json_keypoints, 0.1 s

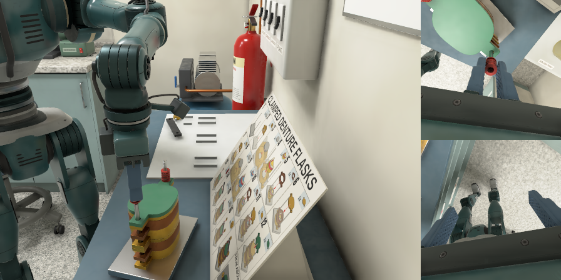R 378 -176 1225, 0 0 -100, 0 -100 0, 110. L 594 59 1029, -3 -1 -100, 90 -43 -2, 18. Base. Camera 1038 -150 1347, -69 58 -43, 65 76 0
{"right": {"points": [377.6, -175.9, 1345.2, 377.6, -110.8, 1225.3, 377.5, -240.8, 1225.2]}, "left": {"points": [596.7, 60.5, 1148.7, 610.7, 51.4, 1028.4, 576.6, 67.5, 1029.1]}, "base": [0.0, 0.0, 0.000]}

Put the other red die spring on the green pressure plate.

{"right": {"points": [377.6, -175.8, 1345.4, 377.6, -110.7, 1225.5, 377.5, -240.7, 1225.4]}, "left": {"points": [597.6, 60.7, 1139.7, 603.9, 55.3, 1019.6, 585.4, 64.0, 1019.9]}, "base": [0.0, 0.1, 0.000]}
